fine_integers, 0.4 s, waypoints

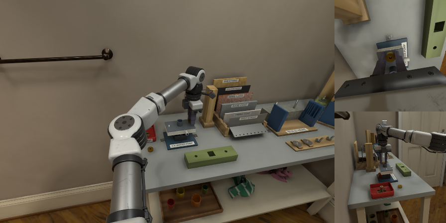R 738 -417 907, -1 -2 -100, -98 22 0, 26. Camera 250 -41 1342, 75 -38 -54, -45 -89 0
73785,-41690,90665,19483,-24405,157,2573

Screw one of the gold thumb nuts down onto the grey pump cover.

73756,-41333,90557,5147,-30915,38,18
